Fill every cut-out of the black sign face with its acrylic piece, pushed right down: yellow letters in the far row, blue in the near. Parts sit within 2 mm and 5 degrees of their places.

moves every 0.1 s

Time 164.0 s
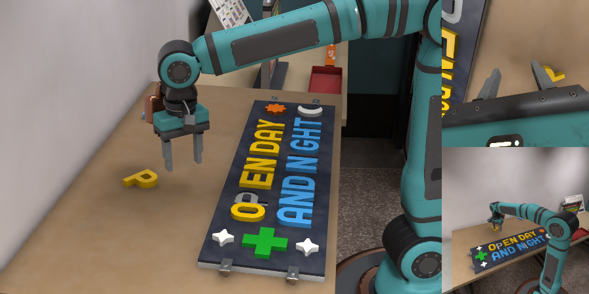C528 R476668536501600500414501449059

R439518517500480501500
R456518512500485501500
R473513508500491501500
hold
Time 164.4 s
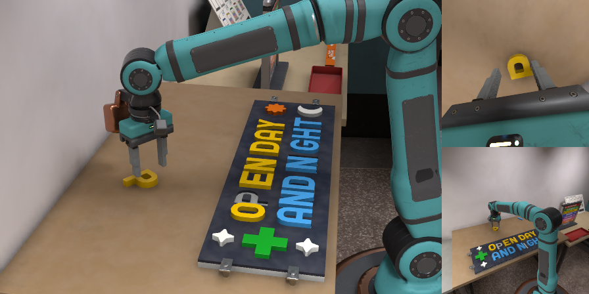C528 R459673541501600500425500433059

hold
R499500500
hold
hold
R501504500
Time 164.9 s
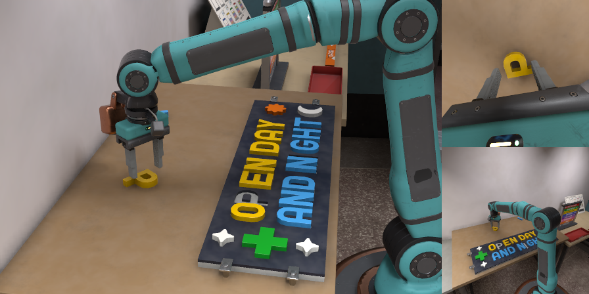C528 R457674541500600500426500432059

R501509500
R501512500
R501512500
R501508500
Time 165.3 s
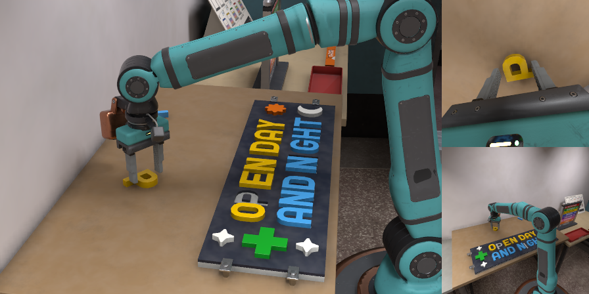C528 R457678541500600500426500433059

R501505500500500501460
R501502500500500501460
R501500500500500500460
R501500500500500500490
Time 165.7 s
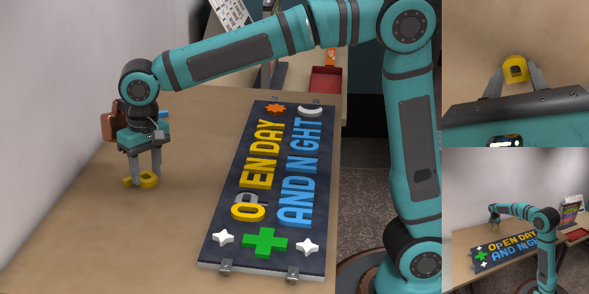C528 R457679541500600500426500433046

R501498500500500500490
R501490500500500500490
R502480500500499500500
R505469499500495500500
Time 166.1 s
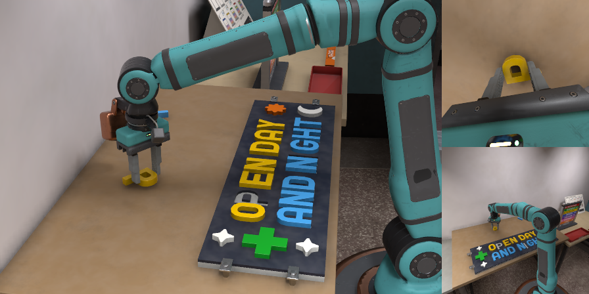C528 R457677541500600500426500432046

R510464497500490500500
R519468493500479500500
R528476490500469500500
R538485486500458500500
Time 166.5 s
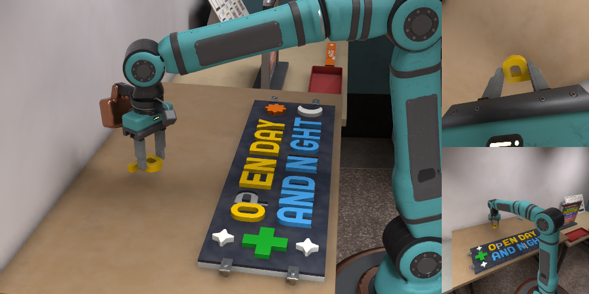C528 R462667539500600500441500419046

R545492484500452500500
R548496482500447500500
R550498481499446500500
R550499481499445500500
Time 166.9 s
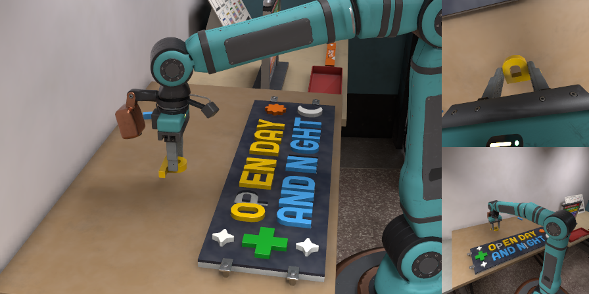C528 R477665533500600500495500400046

R550499481499445500500
R549498482500445500500
R549499482500445499500
R550501481500445499500
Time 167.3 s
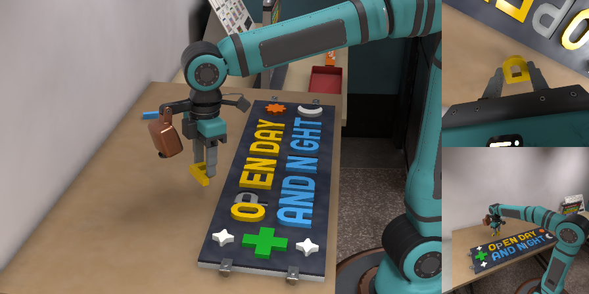C528 R493665527499600500554501416046

R549504481500446499500
R546508483499449500500
R541512485499455500500
R531514489499465499500
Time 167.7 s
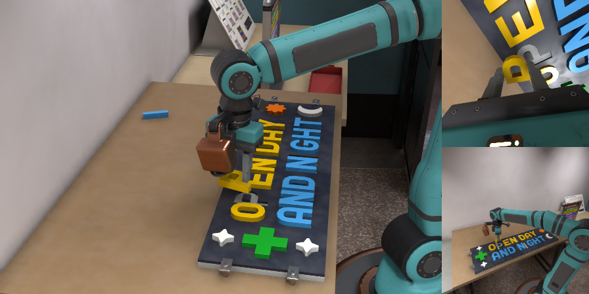C528 R508668521499600500592501461046

R522512492500476499500
R512507496500487499500
hold
R503500499
